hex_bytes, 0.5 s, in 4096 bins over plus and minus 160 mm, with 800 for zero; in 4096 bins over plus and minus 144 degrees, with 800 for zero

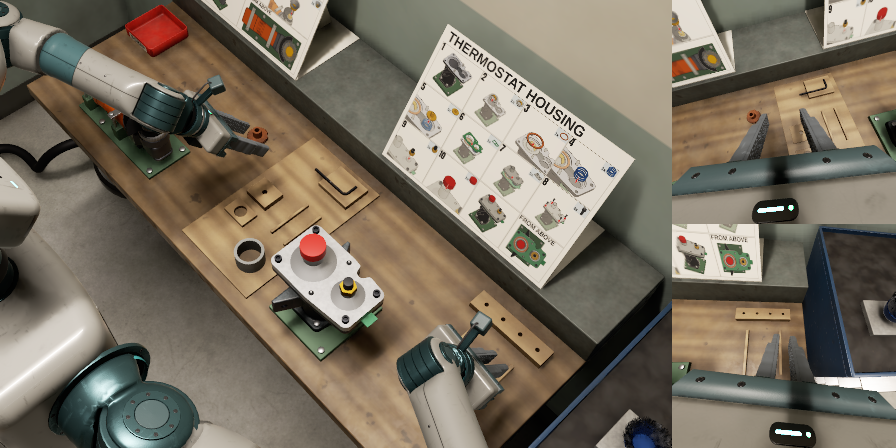R 264 1243 516, 52 78 35, 56 0 -83, 18. L -164 1237 984, 51 78 37, 58 0 -81, 58. Base. Camera 2234, 0 84 54, 100 0 0

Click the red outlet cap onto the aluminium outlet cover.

800800800800800800DCB8017FD80B8008008008B2800800800
